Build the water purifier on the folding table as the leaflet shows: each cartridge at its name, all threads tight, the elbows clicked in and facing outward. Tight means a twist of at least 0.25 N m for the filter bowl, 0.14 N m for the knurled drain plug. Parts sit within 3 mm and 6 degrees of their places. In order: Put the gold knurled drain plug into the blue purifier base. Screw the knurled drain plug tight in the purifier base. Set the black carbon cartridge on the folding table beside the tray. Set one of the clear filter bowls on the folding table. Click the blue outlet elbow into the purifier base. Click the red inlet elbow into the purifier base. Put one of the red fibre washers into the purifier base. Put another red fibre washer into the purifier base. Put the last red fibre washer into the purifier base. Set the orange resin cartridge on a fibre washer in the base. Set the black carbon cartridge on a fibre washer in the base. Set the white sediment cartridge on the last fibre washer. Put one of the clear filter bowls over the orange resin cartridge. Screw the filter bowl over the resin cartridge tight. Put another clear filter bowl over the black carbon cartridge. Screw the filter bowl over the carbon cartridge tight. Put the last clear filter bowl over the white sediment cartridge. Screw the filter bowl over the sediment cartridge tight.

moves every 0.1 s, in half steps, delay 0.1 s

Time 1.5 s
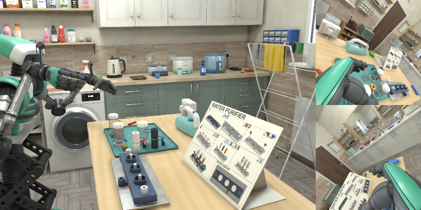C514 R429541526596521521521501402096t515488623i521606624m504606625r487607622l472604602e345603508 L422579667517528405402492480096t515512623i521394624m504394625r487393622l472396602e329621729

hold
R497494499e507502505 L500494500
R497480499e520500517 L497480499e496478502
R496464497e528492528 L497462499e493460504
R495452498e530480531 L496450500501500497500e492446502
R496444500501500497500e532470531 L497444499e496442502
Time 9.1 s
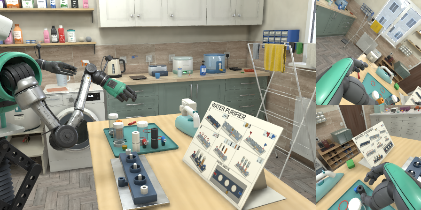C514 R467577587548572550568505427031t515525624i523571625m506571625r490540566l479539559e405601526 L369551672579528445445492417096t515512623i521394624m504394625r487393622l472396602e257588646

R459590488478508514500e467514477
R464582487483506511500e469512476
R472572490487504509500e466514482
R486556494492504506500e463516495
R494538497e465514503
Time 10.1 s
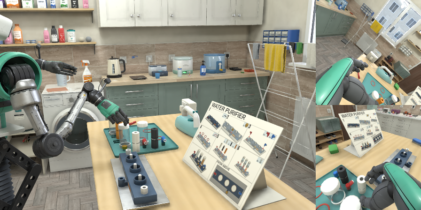C514 R457603583542584534563500423037t515521624i523573625m506573625r490540566l479539559e391607520 L369551672579528445445492417096t515512623i521394624m504394625r487393622l472396602e257588646

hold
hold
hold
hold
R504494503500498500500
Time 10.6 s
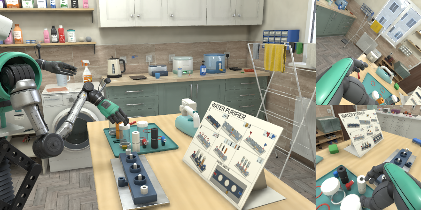C514 R457603583542584534563500423037t515521624i523573625m506573625r490540566l479539559e391607520 L369551672579528445445492417096t515512623i521394624m504394625r487393622l472396602e257588646

R510490506500494500500
R525490514500488500500
R541494521500482500500
R544494524500476500500
R534494518499470498500
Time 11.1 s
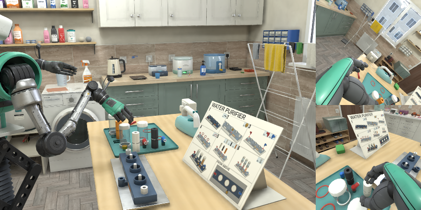C514 R463601587538584539571500429037t515521624i523573625m506573625r490540566l479539559e394606521 L369551672579528445445492417096t515512623i521394624m504394625r487393622l472396602e257588646

R504494498499468498500
R471496479500468500500
R456502473502472499500e467498434
R458508477502480499500e465498439
R475516486500488500500
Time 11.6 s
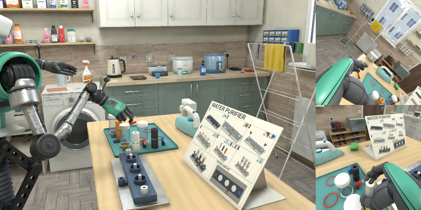C514 R461601585528584547586500449037t515521624i523573625m506573625r490540566l479539559e392605511 L369551672579528445445492417096t515512623i521394624m504394625r487393622l472396602e257588647

R491518496
R500514500
hold
hold
hold
R499508498
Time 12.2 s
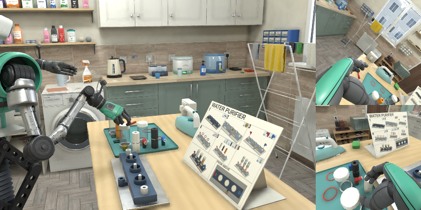C514 R458604584525584548588500453037t515521624i523573625m506573625r490540566l479539559e388605506 L369551672579528445445492417096t515512623i521394624m504394625r487393622l472396602e257588647

R500524500
R502548499
R502568499
R501586497e467498477
R499596498e470498477
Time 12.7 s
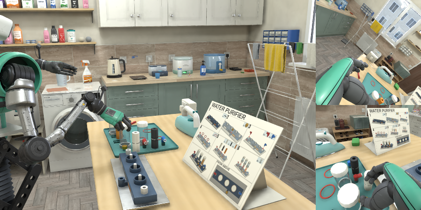C514 R458613583525584548588500453037t515521624i523573625m506573625r490540566l479539559e383606504 L369551672579528445445492417096t515512623i521394624m504394625r487393622l472396602e257588647

R501590497e474500485
R499574498t500502500i500497500m500498500e478502493
R500550500t500504500i500495500m500495500e487500498
R500530500i500495500
R500514500t500504500i500495500m500495500
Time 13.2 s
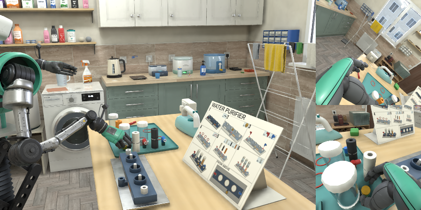C514 R458634583525584548588500453033t515523624i523570625m506571625r490540566l479539559e377605501 L369551672579528445445492417096t515512623i521394624m504394625r487393622l472396602e257588647

R499506498i500495500m500495500
Rt500503500i500495500m500495500
Rt500503500i500495500m500495500
Rt500499500i500499500m500495500
Rt500503499i500498499m500499499
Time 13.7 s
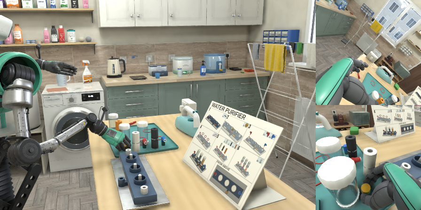C514 R458636583525584548588500453022t515526624i524563626m506563626r490540566l479539559e377605500 L369551672579528445445492417096t515512623i521394624m504394625r487393622l472396602e257588647

Rt501511498i499494498m500497498r500500498l500500499
Rt501516497i499493498m500495498r500500497l501500497
Rm500495498r500500497
Ri499491498m500493498r500500497l501501497
Rt501514496m500493497r500500497
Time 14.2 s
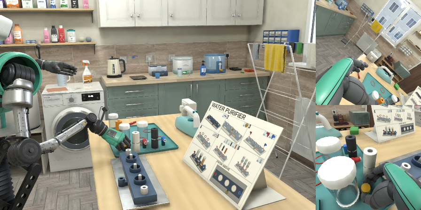C514 R458636583525584548588500453020t515528624i524562626m506562625r490540563l479540556e377605500 L369551672579528445445492417096t515512623i521394624m504394625r487393622l472396602e257588647

Rt501515496i499491497r500500497l500500498
R500490500r500500497l500500498
R500478500t501516495l500500498
R500458500m499493497r500501497l500501498
R500436500t502517495i498491497l500501498
R500416500t502519494i498490497m500492497e526498507
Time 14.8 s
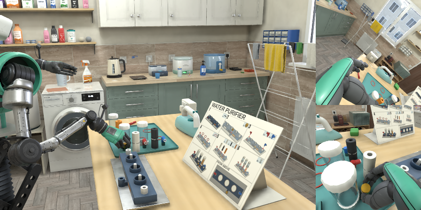C514 R458632583525584548588500453019t515528624i524562625m506562625r490540558l479540553e377605501 L369551672579528445445492417096t515512623i521394624m504394625r487393622l472396602e257588647

R500402500t503520494m500491497r500501499l500501499e535498511
R505398493i498489497e539496513
R517402480r499502499e538494512
R535424459502502499500i498489496e526490498
R551452439504502498500e510490481
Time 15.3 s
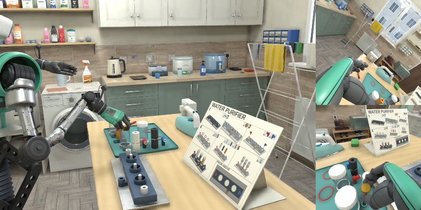C514 R459608581526584548588500453019t515528624i524562626m506561625r490542556l478542551e385605503 L369551672579528445445492417096t515512623i521394624m504394625r487393622l472396602e257588647

R560476425505502497500e496490471
R565492418505504497500e489492470
R564498416504504495500e485490472
R561502415503504496500e484490474
R550504410504504498500e480490475
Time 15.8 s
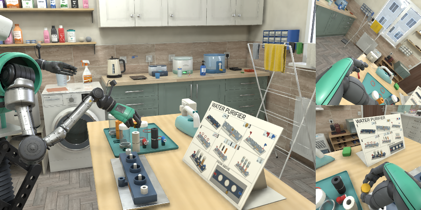C514 R475601562528581551587500451019t515528624i524562625m506561625r490543556l478542551e385602497 L369551672579528445445492417096t515512623i521394624m504394625r487393622l472396602e257588647

R540506404504504498500e474490473
R523512399501504497500
R509512398499504498500
R490516401498504501500
R476516404496504502500
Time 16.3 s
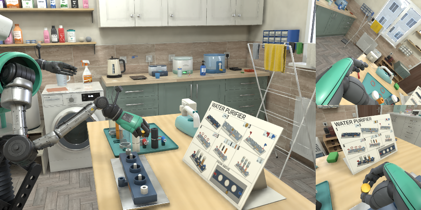C514 R484604537531580551586500449019t515528624i524562625m506561625r490543556l478542551e377599490 L369551672579528445445492417096t515512623i521394624m504394625r487393622l472396602e257588647

R464520406496504502500e430484471
R456520408496504502500
R452520410496504502500
R451522413496502502500
R453526416495502503500
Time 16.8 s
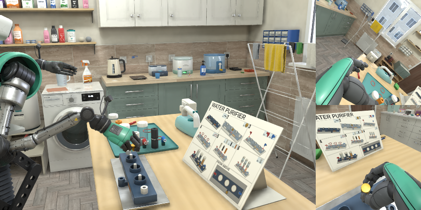C514 R474609512531582548584500446019t515528624i524562625m506561625r490543556l478542551e359596484 L369551672579528445445492417096t515512623i521394624m504394625r487393622l472396602e257588647

R457532423e438476490
R470546448496502502500
R486560474
R497552495
R500534500t501520494
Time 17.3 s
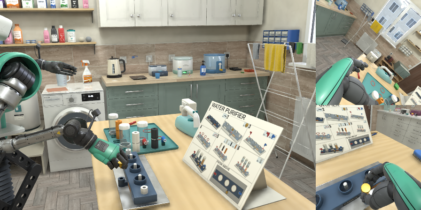C514 R465619496530584545583500445019t515528624i524562625m506561625r490543556l478542551e346592483 L369551672579528445445492417096t515512623i521394624m504394625r487393622l472396602e257588647

R500516500
hold
hold
hold
hold
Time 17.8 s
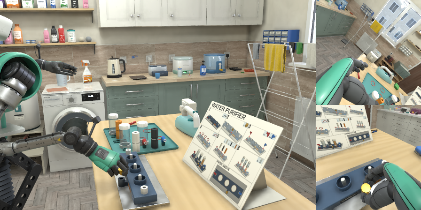C514 R465624496530584545583500445019t515528624i524562625m506561625r490543556l478542551e345593485 L369551672579528445445492417096t515512623i521394624m504394625r487393622l472396602e257588647

hold
R500502500498500501500
R499506498495500503500
R498514496493500504500
R498518496
R499518498
R500516500
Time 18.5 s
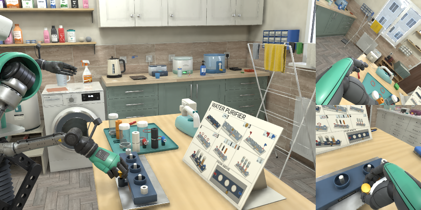C514 R464627495529586542583499445019t515528624i524562625m506561625r490543556l478542551e346593485 L369551672579528445445492417096t515512623i521394624m504394625r487393622l472396602e257588647

hold
R500506500498500501500
hold
hold
Rt501515496i498492498m500494498
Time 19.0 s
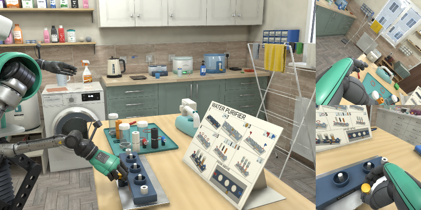C514 R464629495528587541583499445019t515528624i524562625m506561625r490543556l478542551e345594486 L369551672579528445445492417096t515512623i521394624m504394625r487393622l472396602e257588647

R501498502t500505499i499497499m500498499
Rt500499500i500501500m500501500
R503498501t500499500m500501500
R501496502495500503500t500498500i500502500m500502500
R502496504490500507500t500498500i500502500m500502500
R503498505480500513500t501495500i500507500m500507500r500499501l500499501
R503498505472500519500t500497500r500497503l500500503
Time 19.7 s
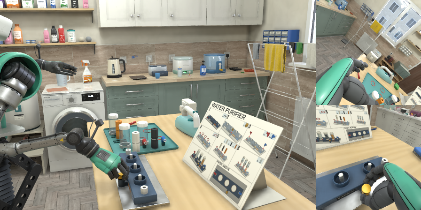C514 R465628496525589537583499445026t515524624i524565626m506565625r490543556l478542551e347594485 L369551672579528445445492417096t515512623i521394624m504394625r487393622l472396602e257588647

R504496507468500521500t500499500r500498506l501498505
R506496506468500521500t500501500l500499503
R504500507468502521500l501498503
R504500507468502521500t500501500r500500502l501499503e558488481
R504498507475500518500r500500502l501499503
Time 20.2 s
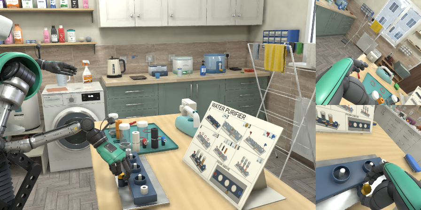C514 R465628496508599510583499444033t515522624i524570626m506570626r490540562l478539556e358593481 L369551672579528445445492417096t515512623i521394624m504394625r487393622l472396602e257588647

R504498503483492511500r500500502
R501500502492458506500r500500502l500500501
R498500501496420502500r500500502l500500501
R498500501500398500500
R498500501502394499500
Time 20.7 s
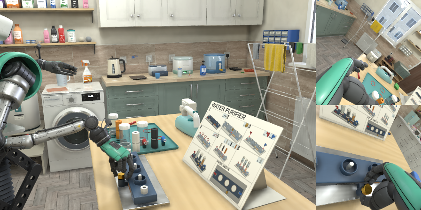C514 R465628497499600499598501479032t515523624i524570626m506570626r490540566l479539559e362587475 L369551672579528445445492417096t515512623i521394624m504394625r487393622l472396602e257588647

R500498500501396497500
R502496499503400496500
R504496498503404496500e537494496
R505494497501404497500e545550528
R503496501502402499500e562550531
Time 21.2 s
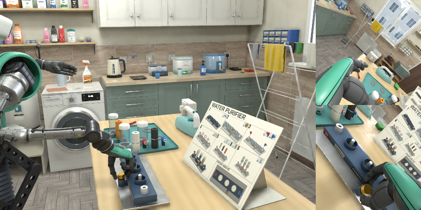C514 R465628496500600499577501564032t515523624i524570626m506570626r490540566l479539560e366572465 L369551672579528445445492417096t515512623i521394624m504394625r487393622l472396602e257588647

R501498502502398499500
R500498500502396499500
R502496499500394500500
R502498499500394500500
R500498500498396501500
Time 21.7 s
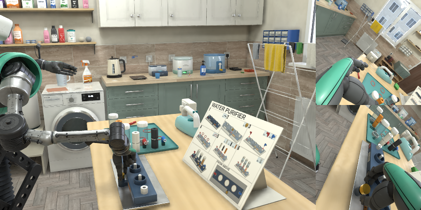C514 R465628496501600500494500600032t515523624i524570626m506570626r490540566l479539560e386575469 L369551672579528445445492417096t515512623i521394624m504394625r487393622l472396602e257588647

R500498500498396501500e591450522
R502498499498396501500t500501500i500498500m500498500
R500498500498396501500t500505500i500494500m500495500e576446528
R500498500497396499500t500505500m500495500
R500498500498426501500t500505500i500494500m500495500
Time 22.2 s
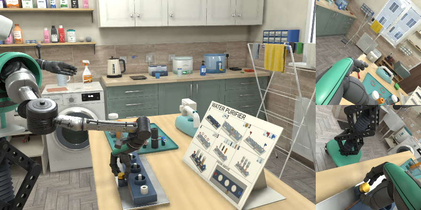C514 R465628496500600500416500554026t515526624i524567626m506567626r490540566l479539560e408563475 L369551672579528445445492417096t515512623i521394624m504394625r487393622l472396602e257588647

Rt500504500i500499500m500495500
R500500500500504500500t500504500m500495500
R499500498500522500500t500499500m500494500
R499500498500550500500t500504499i499494499m500498499
R500502500500582500500t501509497i499492498m500497497r500501498l500501498e457528478
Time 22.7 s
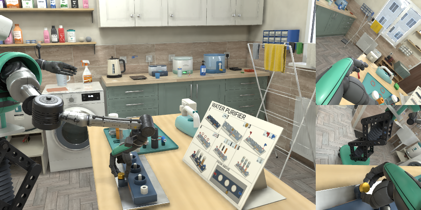C514 R465628496500600500410500543021t515528625i524566626m506561626r490540566l479539560e412561477 L369551672579528445445492417096t515512623i521394624m504394625r487393622l472396602e257588647

R500502500502600499500t502514496i499491498m500496497r500500497l501500497
R499500498502604499500t503514496m500496498r500500497l501501497
R499500498503604501500r500500497l501501497e416538470
R498500501501606502500r500500497e408548481
R498500501500606500500r500500497l500500498
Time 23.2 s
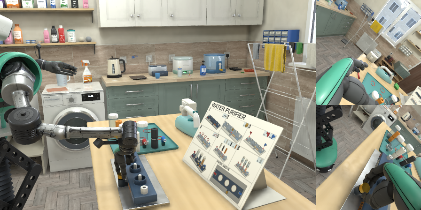C514 R465628496500600500477500597017t513530624i524564626m506560624r490540562l479540556e396569471 L369551672579528445445492417096t515512623i521394624m504394625r487393622l472396602e257588646

R496500502502606499500t505513497r500501497l500500498e397552498
R496500502502604499500
R497502504502606499500t506513497r500501497l500501498
R496502505500606500500
R497502506500604500500
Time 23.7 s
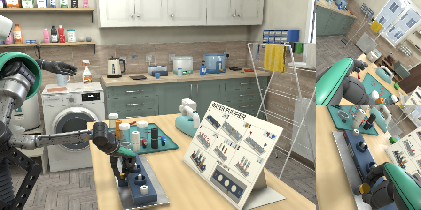C514 R465628496500600500567501575017t512529624i524563626m506560624r490541558l478541552e371580470 L369551672579528445445492417096t515512623i521394624m504394625r487393622l472396602e257588647

R497502506502604499500t507514497r500501499l500501499e444534527
R498502508502604499500
R499502507502604499500
R502500508500606500500t508513496r500501499
R502500508500606500500
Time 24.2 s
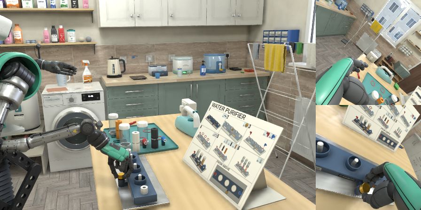C514 R465628495500600500600500491017t512530624i524563626m506560624r490542556l478542551e359590477 L369551672579528445445492417096t515512623i521394624m504394625r487393622l472396602e257588647

R504500507500606500500
R506500506500606500500
R507500505498606501500t509514496m500498499
R506500503498604501500
R508498502501604502500t508513497m500499500
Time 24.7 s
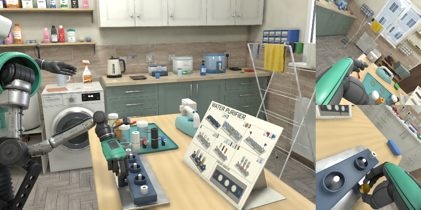C514 R464628496500600500550500413017t513529624i524563626m506560624r490543556l478542551e371604496 L368551672579528445445492417096t515512623i521394624m504394625r487393622l472396602e257588647

R508498502501580502500t504506499i499497499
R510498502498544501500t499500500i500501500m500501500
R507498501498518501500t500499500i500501500
Rt501499500i500502500m500501500
Rt502499500i500503500m500501499
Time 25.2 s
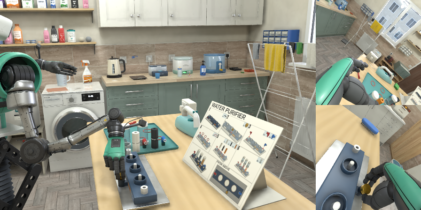C514 R465628496500600500503500400022t511526624i524564626m506562625r490543556l478542551e384607508 L369551672579528445445492417096t515512623i521394624m504394625r487393622l472396602e257588647

Rt501497500i500504500m500503500
Rt502495500i500506500m500507500r500498504l501498502
Rt502497500m501507501r500499504l500499503
R500500500t502500500i500502500r500498507l500498505
R502500499500486500500m500501500l500499504
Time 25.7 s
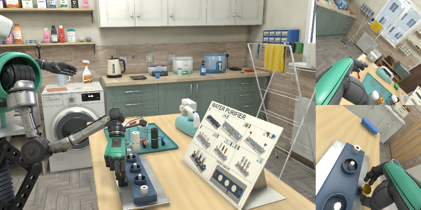C514 R465628496500600500504500400033t514522624i524571626m506570625r490541559l478541554e385607509 L369551672579528445445492417096t515512623i521394624m504394625r487393622l472396602e257588647

R500498500499448498500r500500504l500500502
R497498499499410498500r500500502l501500502
R497498499497392499500r500500502
R498498501498390501500l500500502e418470426
R499498503500390500500
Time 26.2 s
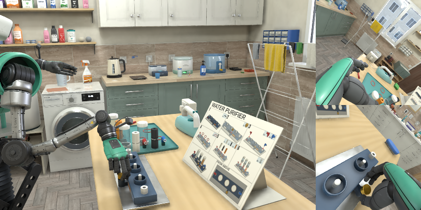C514 R465628496499600499562500422032t515523624i524570626m506570625r490540565l479540558e372605499 L369551672579528445445492417096t515512623i521394624m504394625r487393622l472396602e257588647

R499500503501390497500l500500501
R501500502501390497500
R500500500501390497500
R500498500502390499500
R500498500502390499500
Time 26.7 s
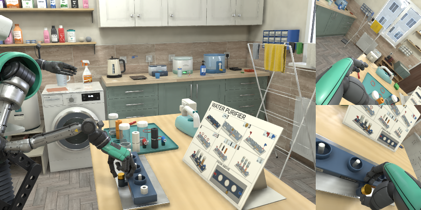C514 R465628497499600499600501509032t515523624i524570626m506570625r490540566l479540559e360592480 L369551672579528445445492417096t515512623i521394624m504394625r487393622l472396602e257588646

R502498499501390497500
R502498499501390497500
R503496501502390499500
R501496502502390499500
R501498502502388499500
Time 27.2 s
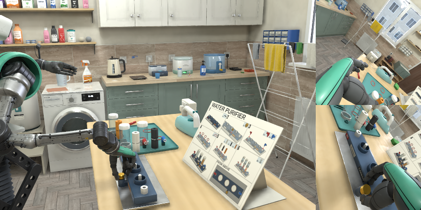C514 R465628497500600499548501588032t515523624i524570626m506570625r490540566l479540559e372579469 L369551672579528445445492417096t515512623i521394624m504394625r487393622l472396602e257588647

R501498502500388500500
R503496501500390500500
R500496500500390500500
R500496500498390501500
R500498500498390501500t500504500i500495500m500497500
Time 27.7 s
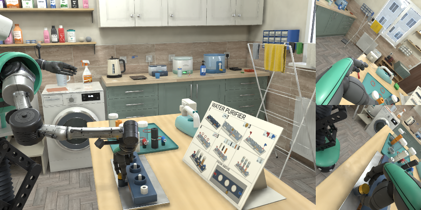C514 R465628497501600501453500588032t515523624i524570626m506570625r490540566l479540559e396571472 L369551672579528445445492417096t515512623i521394624m504394625r487393622l472396602e257588647

R500498500498388501500t500505500i500494500m500496500e572452530
R499496498498402501500t500505500i500493500m500496500
R499496498498444501500t500505500i500493500m500496500
R499498498498488501500t500505500i499498499m500496500
R500500500500514500500t500499500m500496500
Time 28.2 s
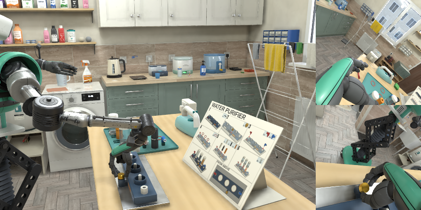C514 R465627497500600500406500533021t515528625i525565627m506565625r490540566l479540559e411562478 L369551672579528445445492417096t515512623i521394624m504394625r487393622l472396602e257588646

R502500499500534500500i499499499m500495500
R500500500500566500500m500495500e471522484
R500500500501592502500t500503500m501500500
R500500500501604502500t501508498i500496499m500499499
R500500500502606499500t502513497i499495499m500497498r500500497l500500498e421540472
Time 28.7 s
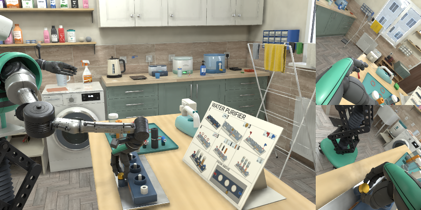C514 R465628497500600500435500576020t514527625i524565626m506560625r490540566l479540559e406566475 L369551672579528445445492417096t515512623i521394624m504394625r487393622l472396602e257588647

R497502499502606499500t503515496i499494498m499495498l501500497
R495500498503604501500t505514496r500500497
R496500500501606502500m500498499r500500497l501501498
R494500501501606502500t508513497l500500498
R495500503502606499500t509513497r500500497l500500498
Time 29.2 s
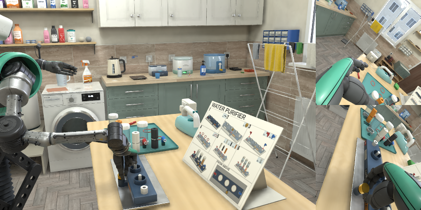C514 R466628496499600499525501597015t510530624i523563625m506557624r490540561l479540556e384576470 L369551672579528445445492417096t515512623i521394624m504394625r487393622l472396602e257588647

R493500504502604499500r500500497l500500498e407542517
R494500506502604499500t510513497l500501498e420546529
R495500507502606499500i499494499r499501498l500501498e434542533
R496500509500606500500e453544539
R496500509500606500500e474554553
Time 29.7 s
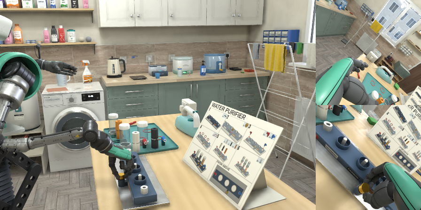C514 R465628495500600499593500537015t511531624i523564625m506558624r490541558l479541552e363586474 L369551672579528445445492417096t515512623i521394624m504394625r487393622l472396602e257588647

R498500510502606499500t511512497i499493498r500501499l500501499e494552553
R501500511502604499500e517550557
R503500510500604500500e536552564
R505498509500606500500r500501499e556554575
R506498508500606500500e571550587
